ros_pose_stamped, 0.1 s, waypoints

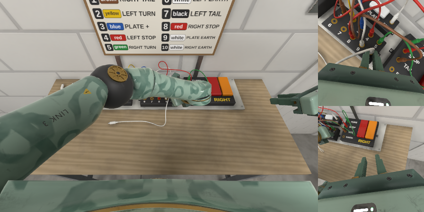R 385 -403 212, 56 25 -79, 42 -91 1, 26. L 503 -74 59, 50 28 -82, 49 -87 0, 11. Base. Head 0 57. Camera 104 0 606, 54 0 -84, 0 -100 0
right_pose: {position: {x: 0.3853, y: -0.4033, z: 0.2117}, orientation: {x: -0.925, y: -0.203, z: -0.316, w: 0.063}}
right_gripper: {position: 0.0256}
left_pose: {position: {x: 0.5033, y: -0.0738, z: 0.0587}, orientation: {x: -0.922, y: -0.242, z: -0.292, w: 0.075}}
left_gripper: {position: 0.0108}
base: {forward: 0.0000, left: 0.0000, turn_left: 0.000}
head: {pan: 0.002, tilt: 1.000}

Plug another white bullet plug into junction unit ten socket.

right_pose: {position: {x: 0.3874, y: -0.4036, z: 0.2110}, orientation: {x: -0.926, y: -0.201, z: -0.315, w: 0.062}}
left_pose: {position: {x: 0.5039, y: -0.0731, z: 0.0591}, orientation: {x: -0.926, y: -0.243, z: -0.280, w: 0.073}}
left_gripper: {position: 0.0000}
base: {forward: 0.0001, left: -0.0002, turn_left: 0.000}
head: {pan: -0.005, tilt: 0.999}
